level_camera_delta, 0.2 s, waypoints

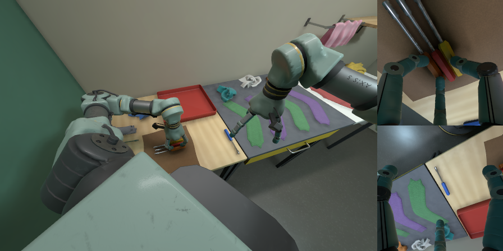R 230 357 283, 0 100 0, -77 0 64, 142, tips 0 -82 147, 71 41 147, -71 41 147. L -65 557 342, 0 100 0, -30 0 95, 41, tips 0 28 147, 26 -15 147, -24 -14 147. Base. Camera 589, 0 77 64, 100 0 0

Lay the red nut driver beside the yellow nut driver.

R500501502500499500496t500508500i493496500m507496500 L499499500500500500502t500500500i502499501m498500501 B500500500
